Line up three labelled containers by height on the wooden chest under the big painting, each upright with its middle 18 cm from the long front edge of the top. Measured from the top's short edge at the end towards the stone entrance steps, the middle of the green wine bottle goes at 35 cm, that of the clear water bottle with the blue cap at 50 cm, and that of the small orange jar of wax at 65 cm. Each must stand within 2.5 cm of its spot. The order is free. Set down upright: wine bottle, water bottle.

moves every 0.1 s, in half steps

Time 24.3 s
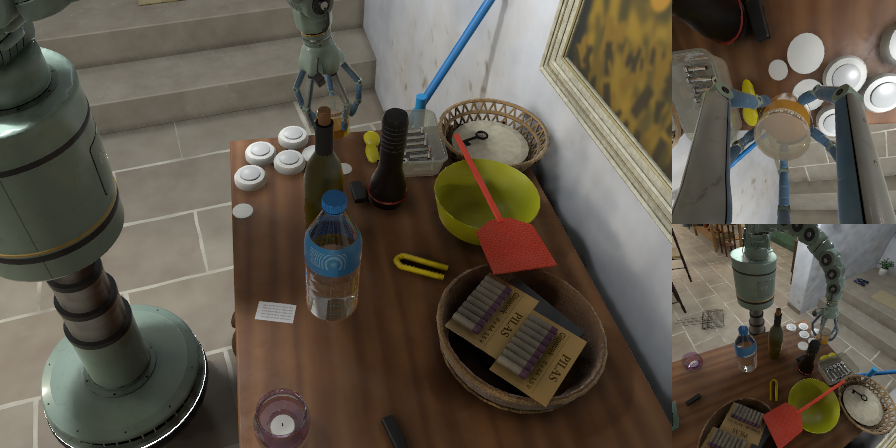C547 R505702518517599501444508582076t500458691i542486691m527537691r474536691l459487691e456592497

R449448422499506504500i450519480m466455480r534456480l549518481
R447452420500508502500i450519480m466455480r534457480l549518481
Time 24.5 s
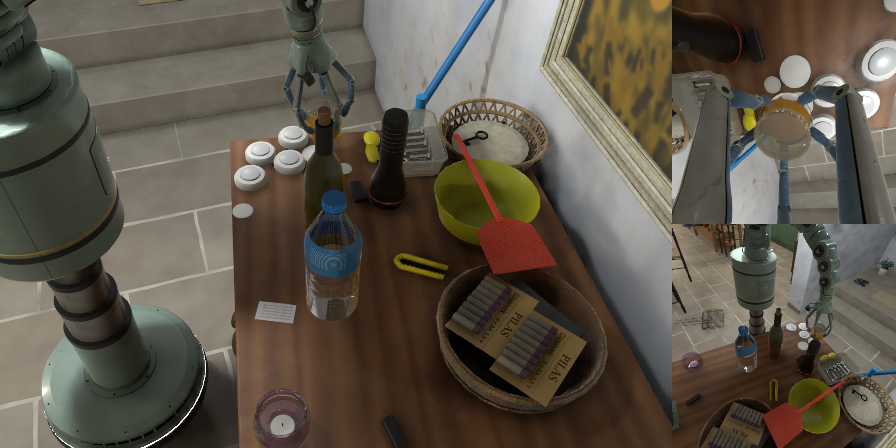C547 R500696510516599501445508583076t500458691i542486691m527537691r474536691l459487691e449585496

R444456417500508502500i450519480m466455480r534457480l549518481
R442456414498508501500i450519480m466455480r534457480l549519481
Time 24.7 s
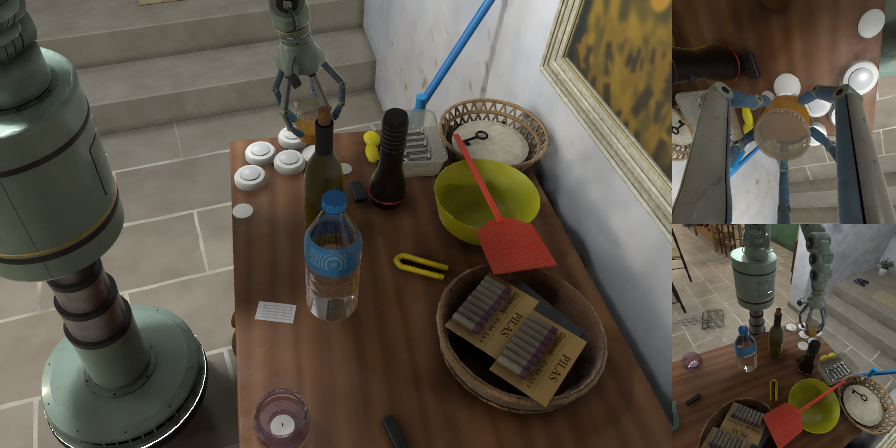C547 R495692500517599502448507585076t500458691i542486691m527537691r474536691l459487691e442579497

R444458415497510503500i450519480m466455480r534457480l549519481
R442462416497510503500i450519480m466455480r534457480l549519481
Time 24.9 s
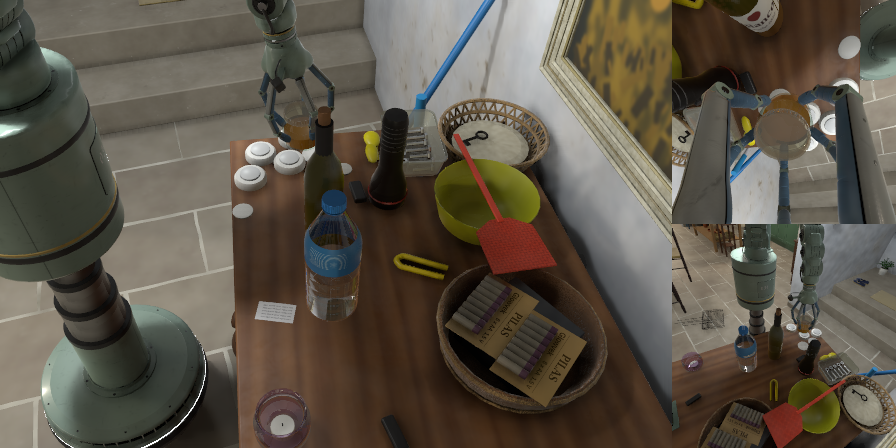C547 R489687491517599501451507587076t500458691i542486691m527537691r474536691l459487691e438574497

R442468414497510503500i450520480m465455480r534457480l549519481
R443468412495510503500i450520480m465455480r534457480l549519481e495438452
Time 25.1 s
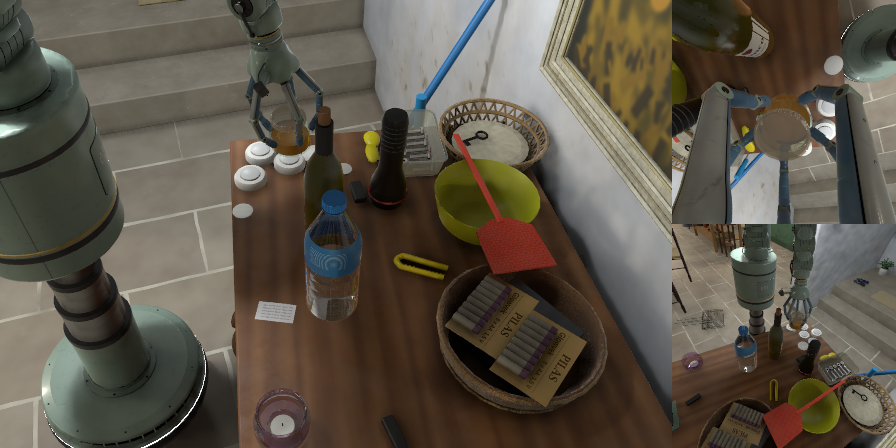C547 R483684482517599501454507589076t500458691i542486691m527537691r474536691l460487691e435569495

R448468409497510503500i450520480m465455480r534457480l549519481e497440436
R449472404497510503500i450520480m465456480r534457480l549519481
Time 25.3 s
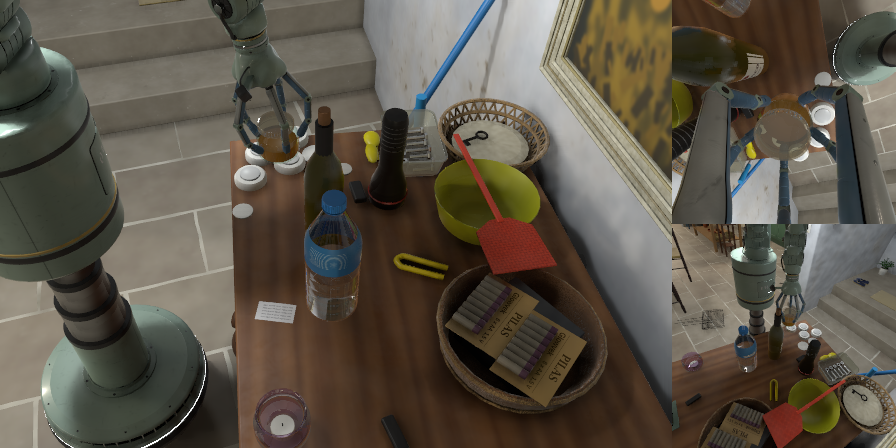C547 R478680472517599500458507590076t500458691i542486691m527537691r474536691l460487691e436562487

R456470399497510503500i450520480m465456480r534457480l548520481
R465472399497510503500i450520480m465455480r535457480l548520481
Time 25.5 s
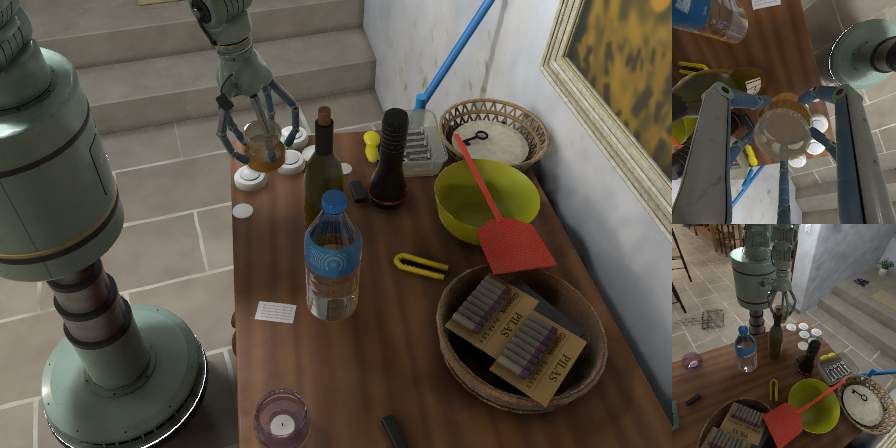C547 R473677461517599499461507592076t500458691i542486691m527537691r474536691l460487691e434557479

R472476395497512503500i450520480m465455480r535457480l548520481
R475480391498512501500i450521480m465455479r535457480l548520481e496476413
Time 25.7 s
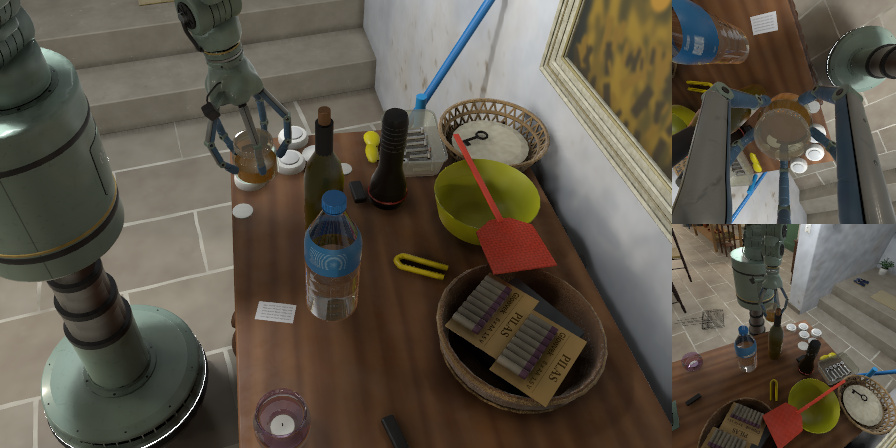C547 R470675450516599498465507593076t500458691i542486691m527537691r474536691l459487691e433554471

R483482391498512501500t500535489i450521480m465455479r535457480l548520481e497474399
R492484389500512500500i450521480m465455479r535457480l548520481e498482397
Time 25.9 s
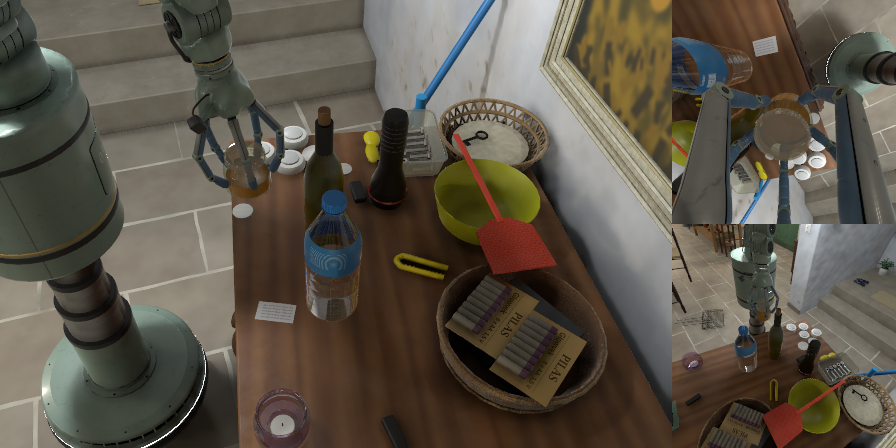C547 R468673439515599497469508595076t500458691i542486691m527537691r474536691l459487691e433552460

R500488389500512500500i450521480m465455479r535457480l548520481e501494408
R508492391498512500500i450521480m465455479r535457479l548520481
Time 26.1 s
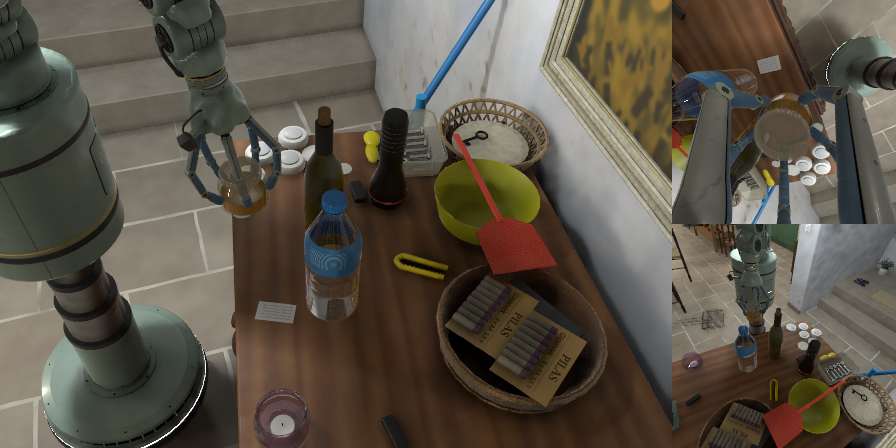C547 R468671427515599497473507596076t500458691i542486691m527537691r474536691l459487691e433551449

R520496390498512500500i450521480m465455479r535457479l548520481
R524500391498512500500i450521480m465455479r535457479l548520481
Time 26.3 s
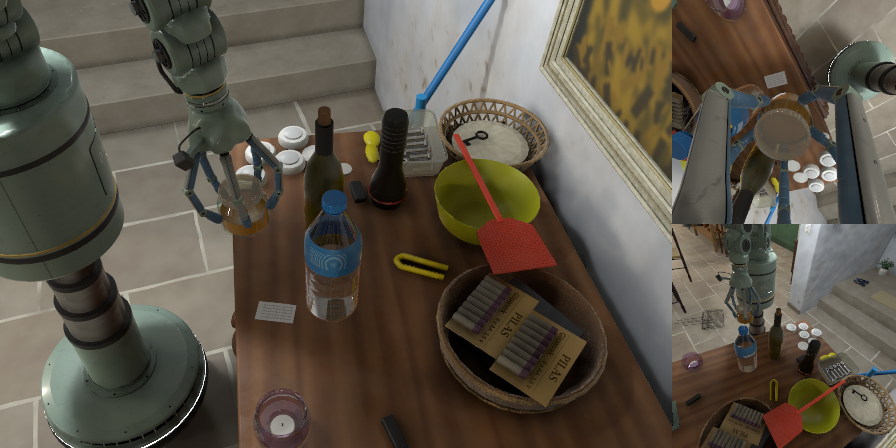C547 R470671415514599496477507597076t500458691i542486691m527537691r474536691l459487691e435552441

R532500392498510500500i450521480m465456479r535457479l548520481
R536504393499510498500i450521480m464456479r535457479l548520481
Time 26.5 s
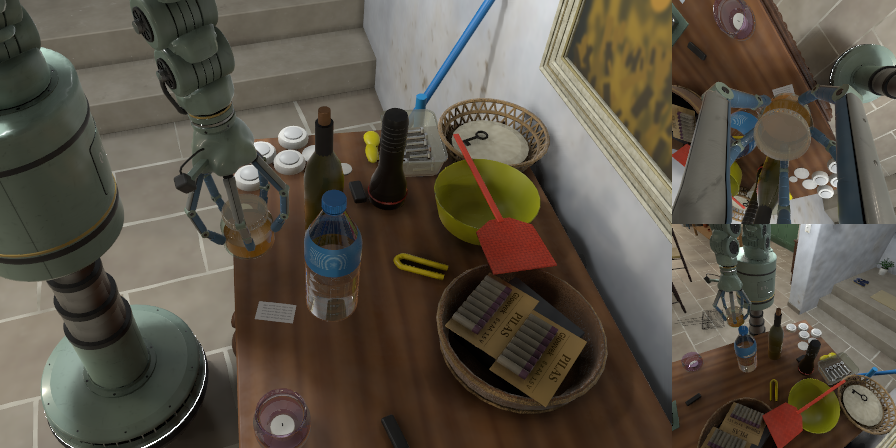C547 R473671404514599495481507598076t500458691i542486691m527537691r474536691l459487691e438555432

R541510397499512498500i450521480m464455479r535457479l548520481
R545512398499512498500t500534489i451521480m464455479r536457479l548520481
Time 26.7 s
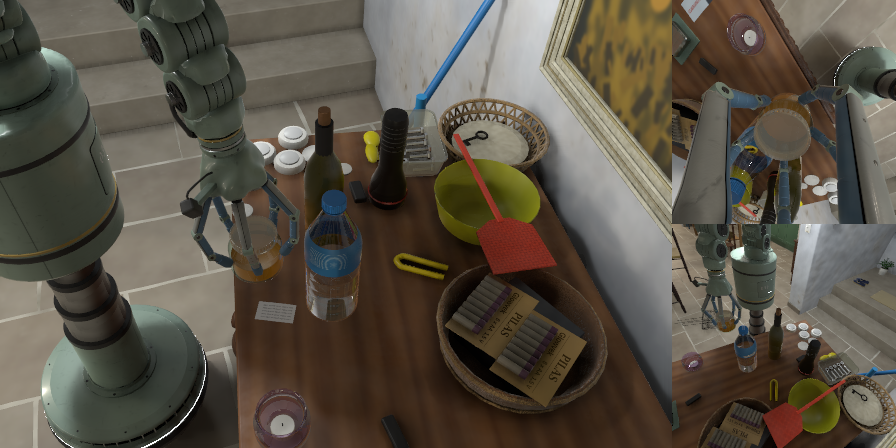C547 R478672393513599495485507599076t500458691i542486691m527537691r474536691l459487691e440558423

R552516403499510498500i451521480m464456479r536457479l547521481
R559524407499510496500i451521480m465456479r536457479l547521481
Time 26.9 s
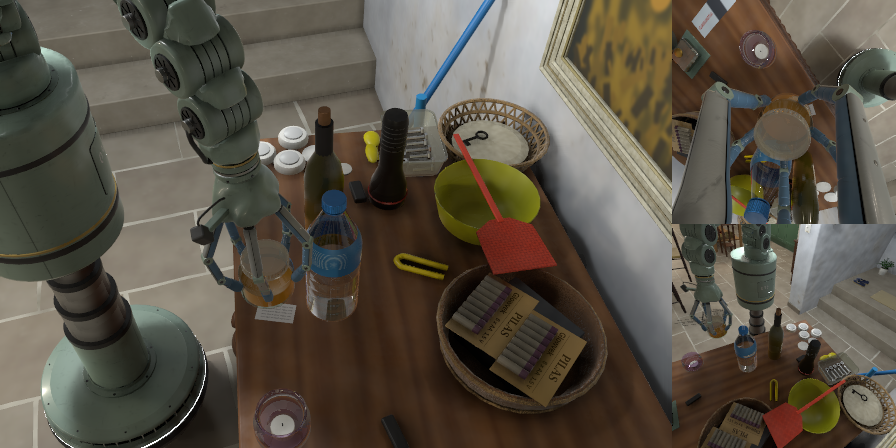C547 R483674382512599494489507599076t500458691i542486691m527537691r474536691l459487691e442564414

R567534426499508496500i451522480m464456479r536457479l547521481
R579544445499508494500i451522480m464455479r536457479l547521481
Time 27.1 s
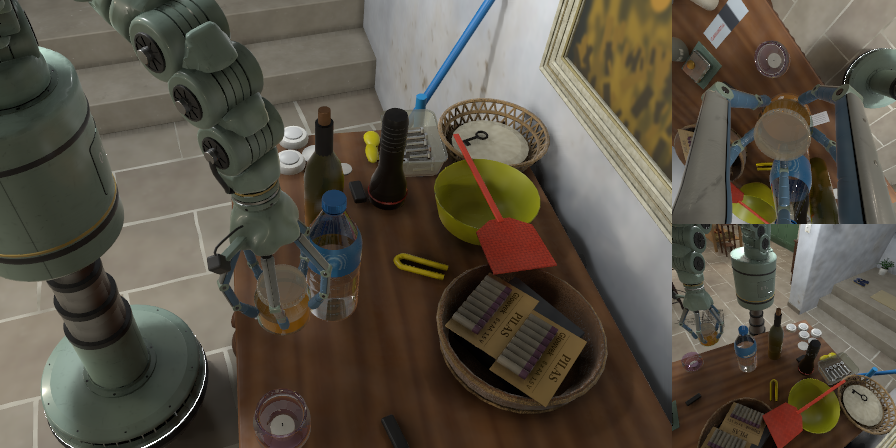C547 R489677374511599494492507599076t500458691i542486691m527537691r474536691l460487691e444572405

R584558475499508494500i451522480m464456479r536457479l547521481e542582461
R580572501499508496500i451522480m464456479r536457479l547521481
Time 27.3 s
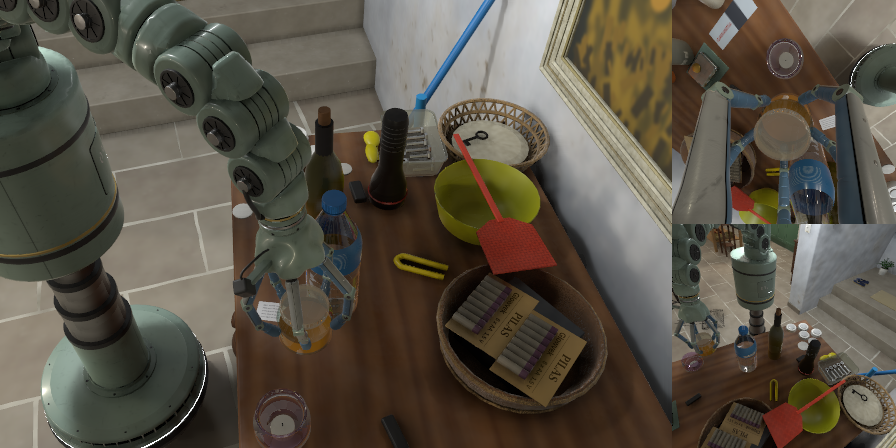C547 R498683370512599494495507600076t500458691i542486691m527537691r474536691l459487691e448582399

R570586517497506495500i451522480m464456479r536457479l547521481
R556592515497506495500i451522480m464456479r536457479l547521481
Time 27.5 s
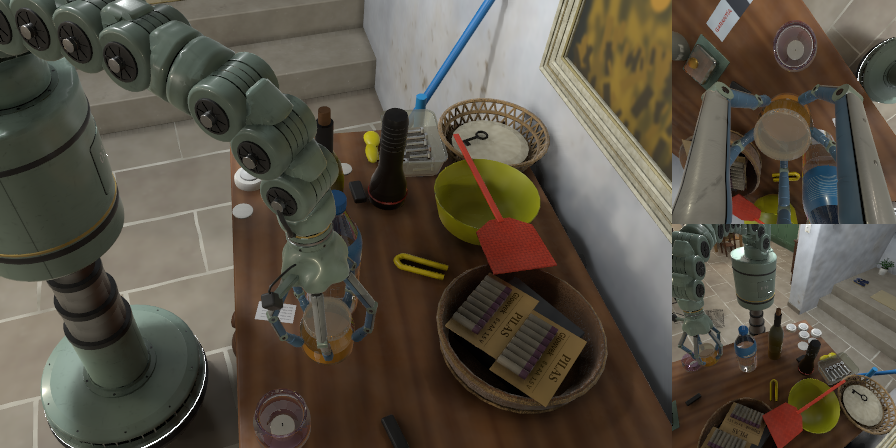C547 R505691371512599493498507600076t500458691i542486691m527537691r474536691l460487691e453592399

R538590513i451522480m464456479r536457479l547521481
R526582512499504498500i451522480m464456479r536457479l547521481
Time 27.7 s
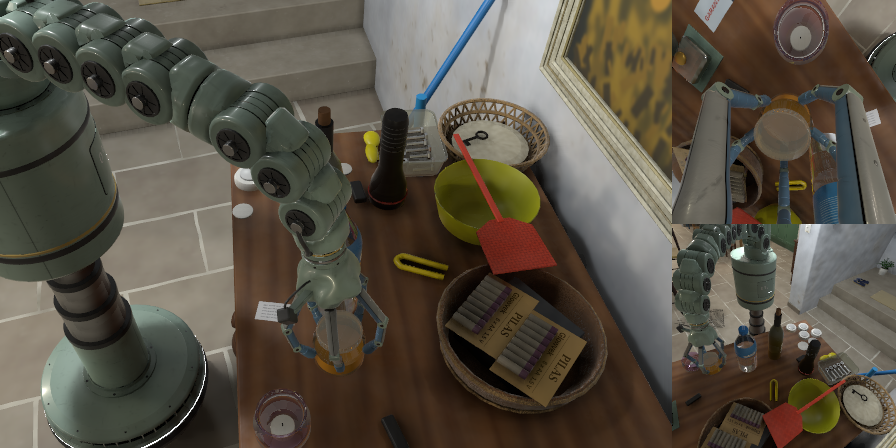C547 R510701371513599492500508600076t500458691i542486691m527537691r474536691l459487691e457602399

R512566509i451522480m464456479r536457480l547521482
R505550505t500533490i451522480m464456479r536457479l547521482
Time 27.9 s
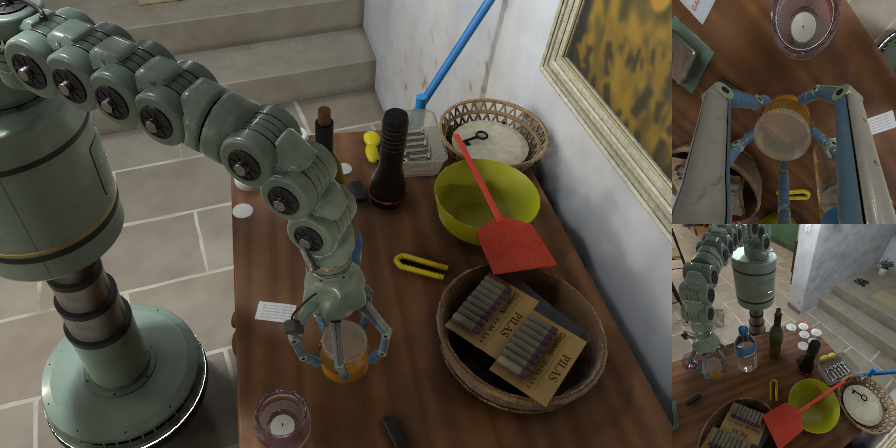C547 R511708372513599492501508600076t500458691i542486691m527537691r474536691l459487691e458609399

R503528505i451522480m464456479r536457479l547521482
R503508503i451522480m464456479r536457479l547521482
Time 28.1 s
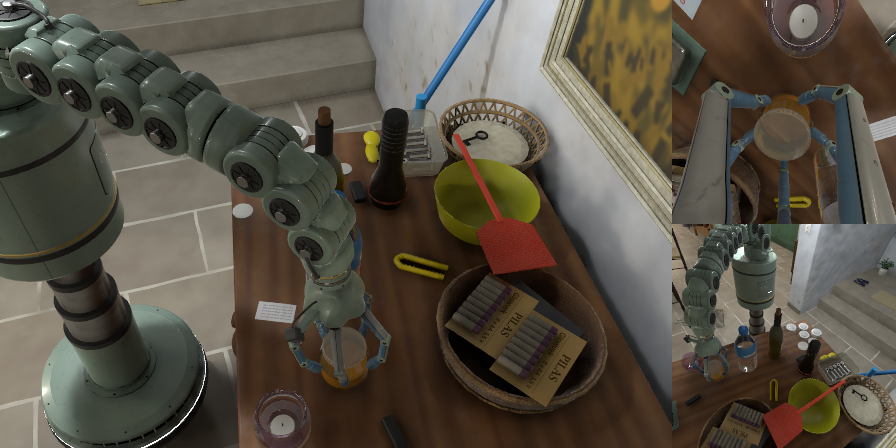C547 R511712372513599492501508600076t500458691i542486691m527537691r474536691l459487691e458612399

Ri451522480m464456479r536457479l546521482
Ri451522480m464456479r536457479l546521482
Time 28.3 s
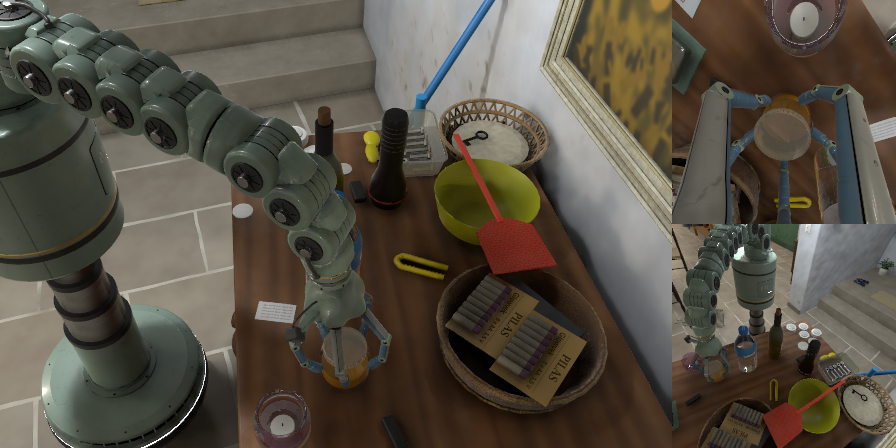C547 R511712373513599492501508600076t500458691i542486691m527537691r474536691l459487691e458612399

Ri451523480m464456479r536457479l546521482
R500502500i451523480m464456479r536457479l546521482
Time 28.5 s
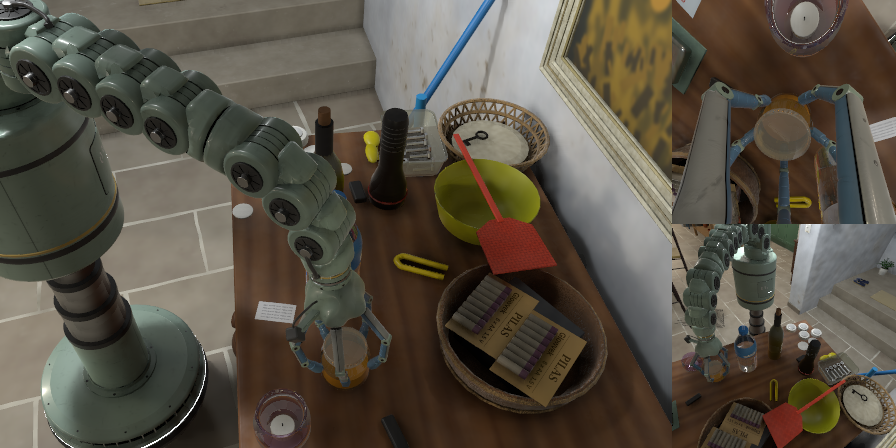C547 R511712373513599492501508600076t500458691i542486691m527537691r474536691l459487691e458612399

R500512500i451523480m464456479r536457479l546522482
R500520502i451523480m464456479r536457479l546522482
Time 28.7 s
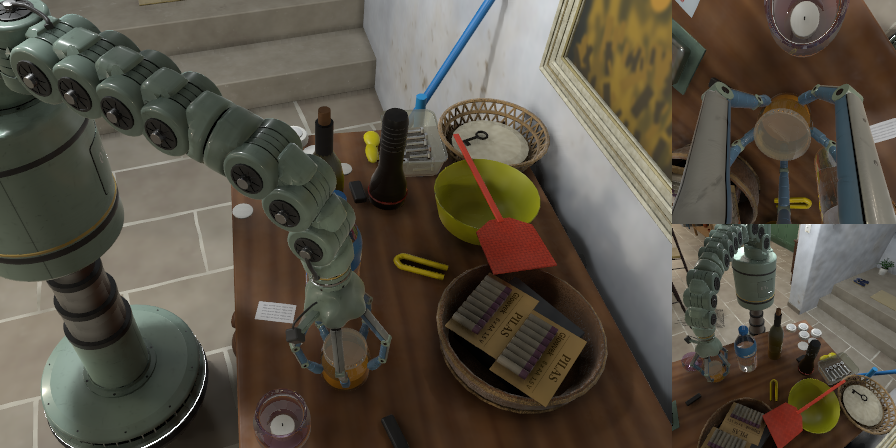C547 R511713372513599492501508600076t500458691i542486691m527537691r474536691l459487691e458613399

R500520502i451523480m464456479r536457479l546522482
R500516500t500522495i467516490m475470490r525471490l531515491
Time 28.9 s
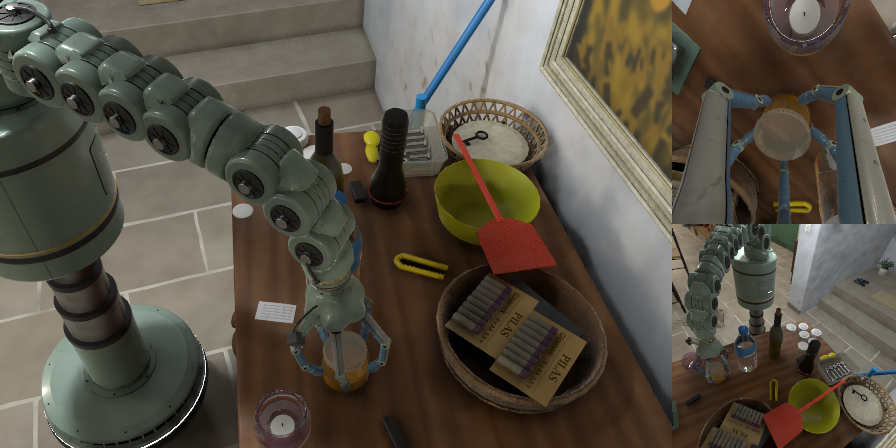C547 R511716373513599492501508600076t500458691i542486691m527537691r474536691l459487691e458615399

R500510500t500505499i492504499m494493499r506493499l508504499
R500506500t500499500i501500500m500501500r500501500l499500500
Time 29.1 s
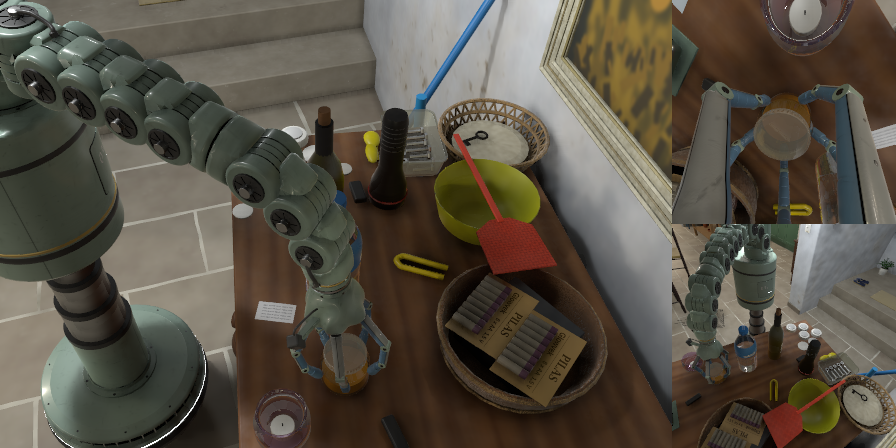C547 R512717372513599492501508600077t500457691i542486691m527538691r474536691l459487691e459616399

Rt500499500i501500500m501501500r499501500l499500500
Rt500499500i501500500m501501500r499501500l499500500
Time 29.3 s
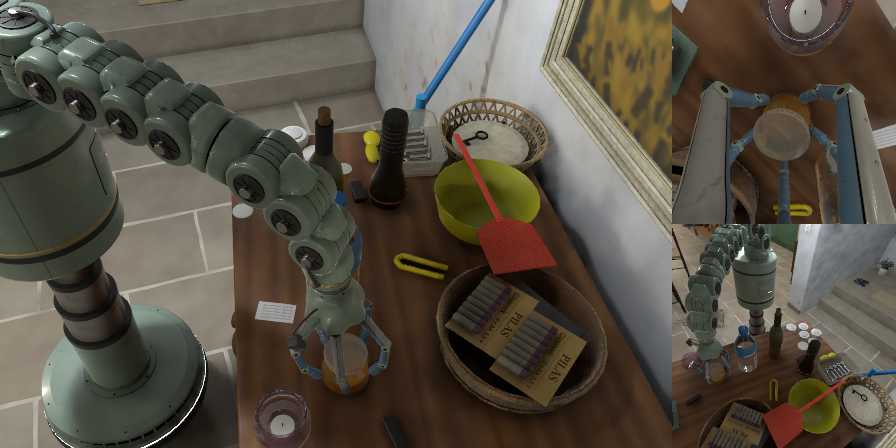C547 R512717372513599492501508600080t500455691i544486691m528539691r473538691l457486691e459616399

Rt500498500i502499500m501501500r499501500l499500500
Rt500493500i506498500m504505500r496505500l493498500
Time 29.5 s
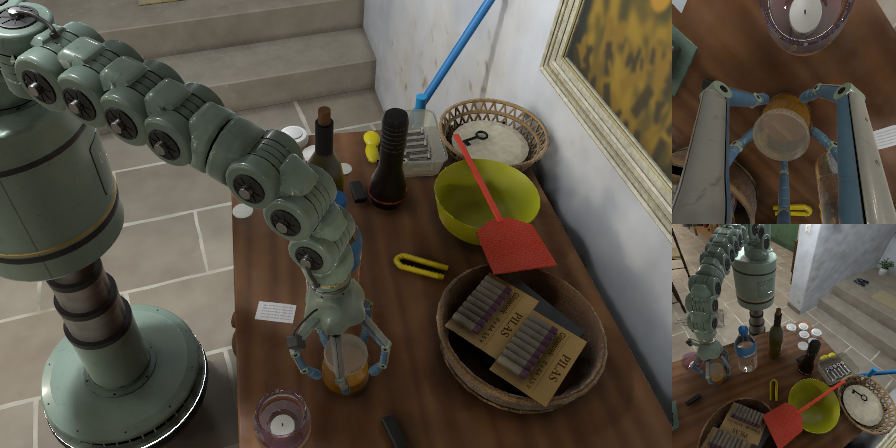C547 R511717373513599492501508600083t500454691i545485691m529540691r472539691l456486691e459616399

Rt500486500i511496500m507509500r493510500l487496500
Rt500485500i513496500m508511500r492511500l484495500
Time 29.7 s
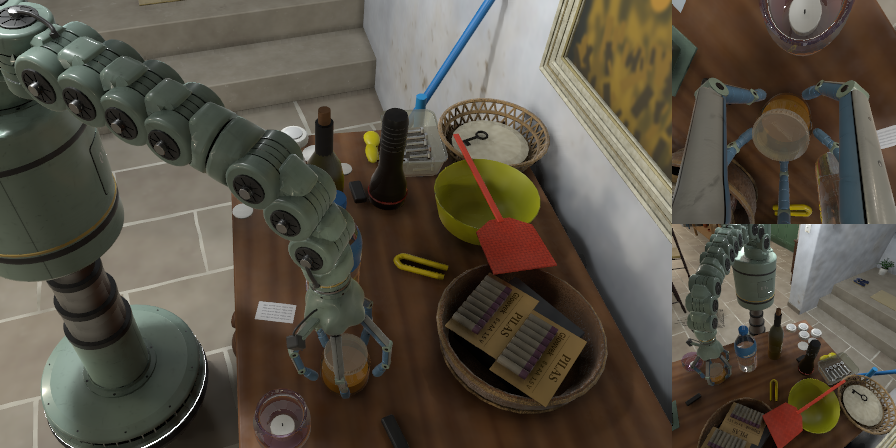C547 R511717373513599492501508600099t500444691i552483691m533546691r467545691l447483692e459616399

Rm505507500l490497500
hold
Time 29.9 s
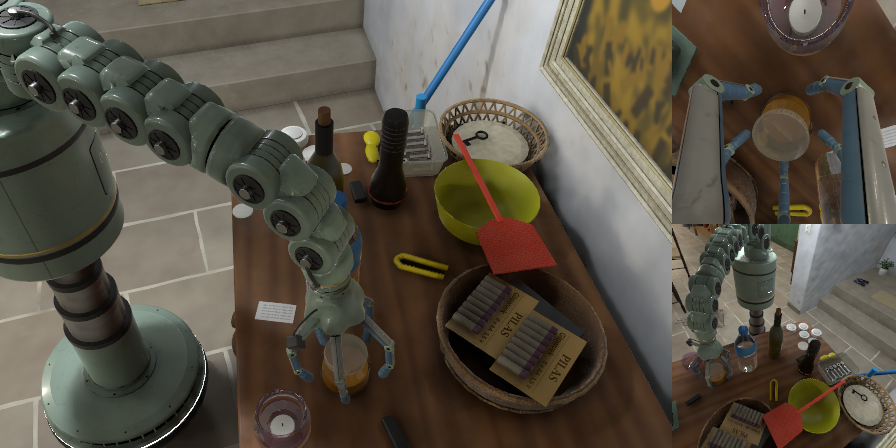C547 R511717373513599492501508600111t500438691i558481691m537551691r464550691l441481691e459616399

hold
R500484500
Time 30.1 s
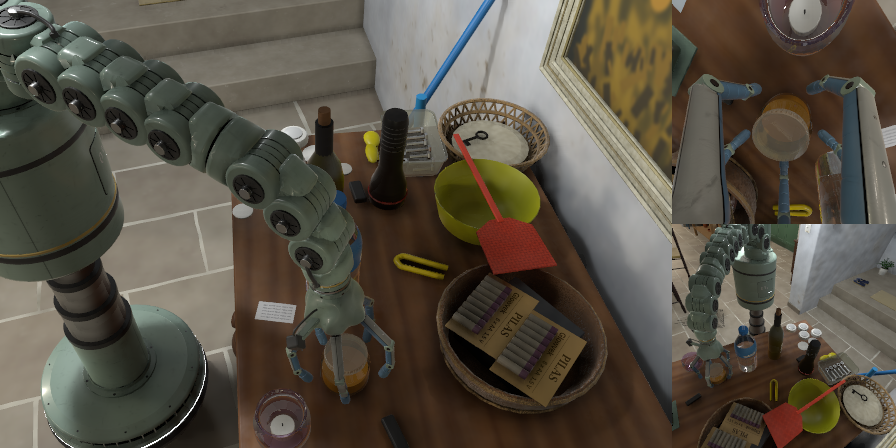C547 R511717373513599492501508600112t500438691i559481691m537551691r464550691l441481691e459616399

R498460500
R492432498
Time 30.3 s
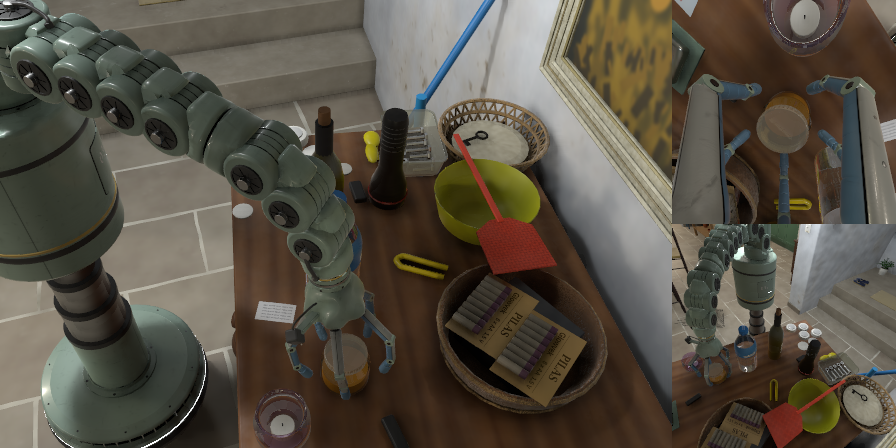C547 R511712373514599491501508600112t500438691i559481691m537551691r464550691l441481691e458612399

R487412495
R473406492
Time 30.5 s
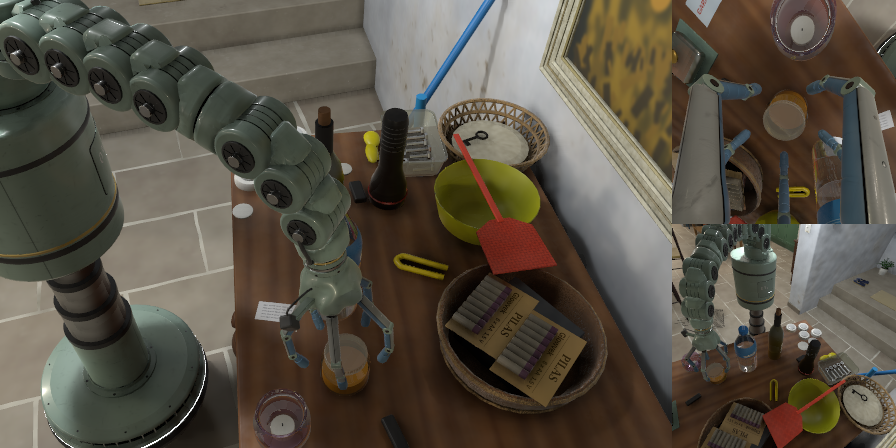C547 R510702372515599491501509600112t500438691i559481691m537551691r464550691l441481691e457603399

R462406487
R448412486
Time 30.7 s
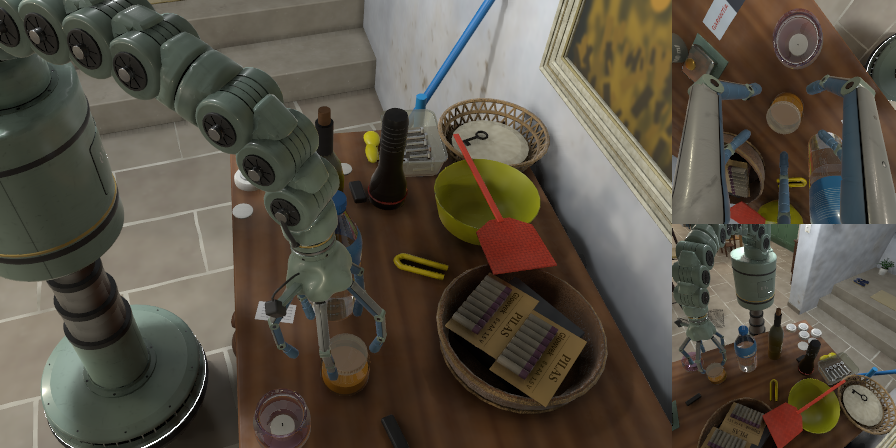C547 R505693370515599491501509600112t500438691i559481691m537551691r464550691l441481691e454593400

R440416486
R435420489
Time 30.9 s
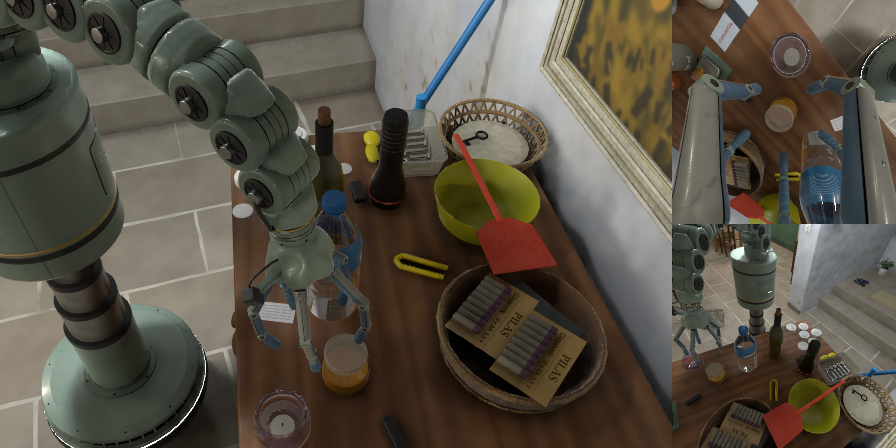C547 R498684369515598491501509600112t500438691i559481691m537551691r464550691l441481691e450583400

R432422494
R434428501
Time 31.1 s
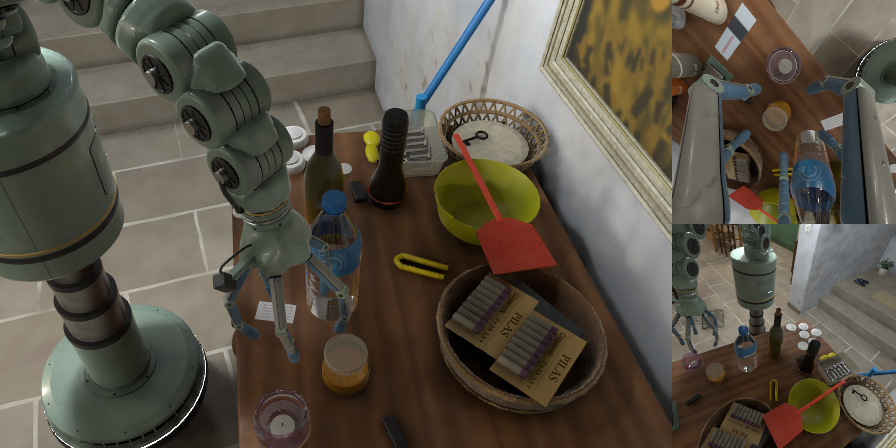C547 R491676368515598491501509600112t500438691i559481691m537551691r464550691l441481691e445573402

R442434503
R454448501
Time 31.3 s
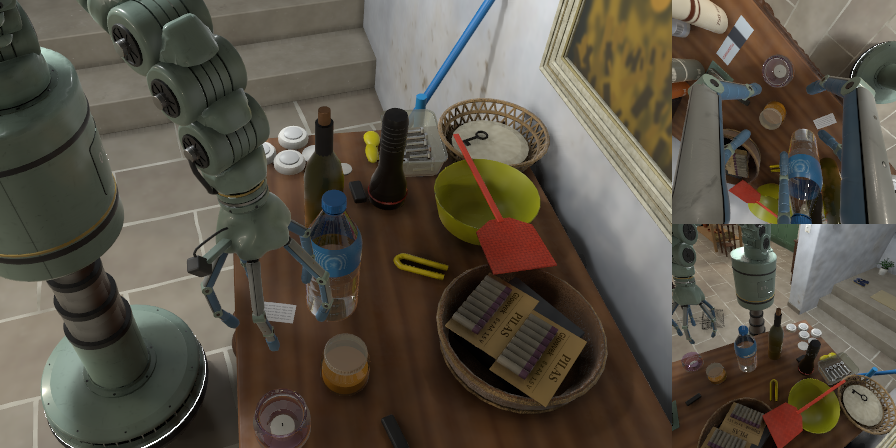C547 R485669368515598491501509600112t500438691i559481691m537551691r464550691l441481691e441565404

R465460500
R480478499
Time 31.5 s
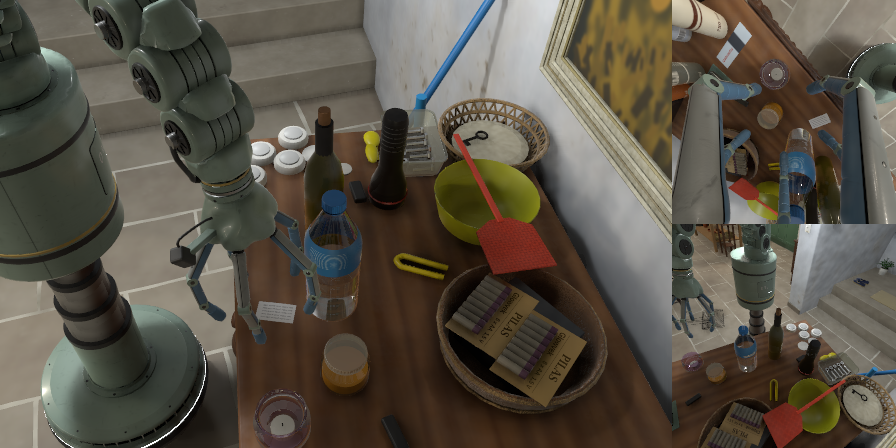C547 R482666368514599491501509600112t500438691i559481691m537551691r464550691l441481691e438561405

R492490500
hold
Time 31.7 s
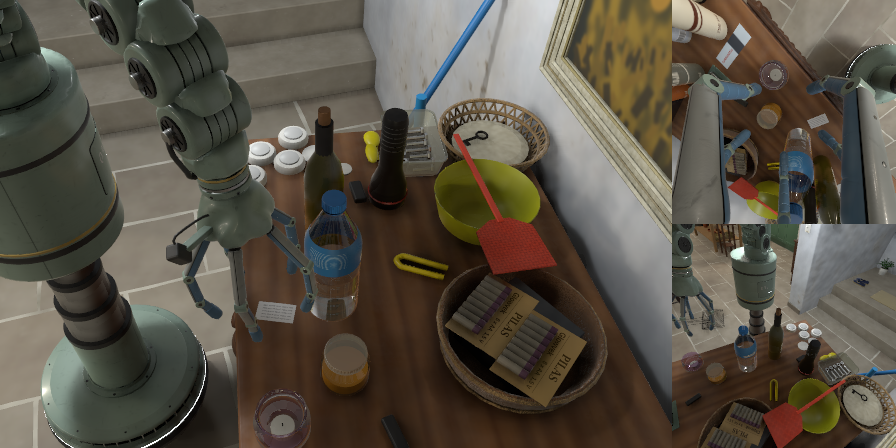C547 R481665368514599492501508600112t500438691i559481691m537551691r464550691l441481691e437560405

hold
hold
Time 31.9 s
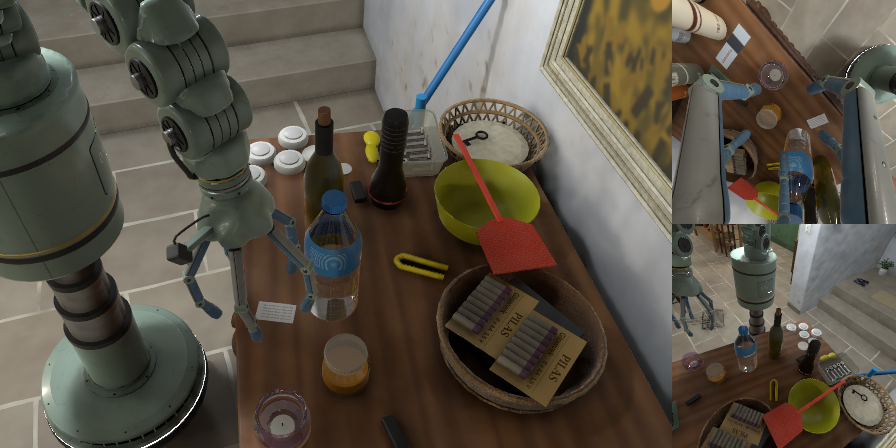C547 R481665368513599492501508600112t500438691i559481691m537551691r464550691l441481691e438560405

hold
hold
